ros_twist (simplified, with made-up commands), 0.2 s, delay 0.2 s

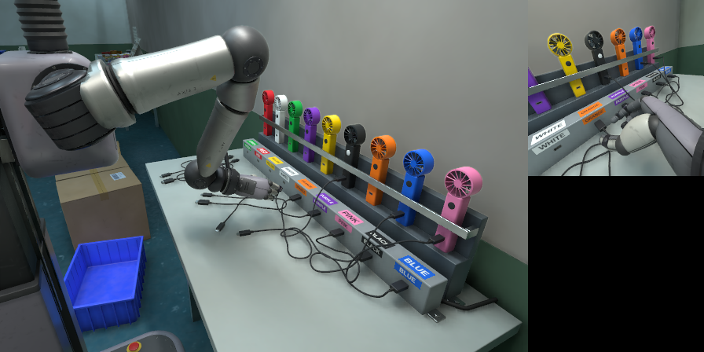R 470 -87 882, 78 40 -48, 46 -89 1, 14, tips 12 21 105, 13 58 105, 6 36 62, -8 34 56. Base. Camera 80 -724 1269, 45 78 -43, 87 -49 1

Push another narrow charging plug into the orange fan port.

twist: {linear: {x: -0.045, y: -0.023, z: 0.008}, angular: {x: 0.05, y: -0.06, z: 1.09}}
gripper: {position: 0.015}
thumb: {thumb_x: 0.000, thumb_y: 0.000, thumb_z: 0.000}
index: {index_x: 0.000, index_y: 0.000, index_z: 0.000}
middle: {middle_x: 0.000, middle_y: 0.000, middle_z: 0.000}
ring: {ring_x: 0.000, ring_y: 0.000, ring_z: 0.000}
cmd_vel: {linear: {x: 0.000, y: 0.000}, angular: {z: 0.00}}
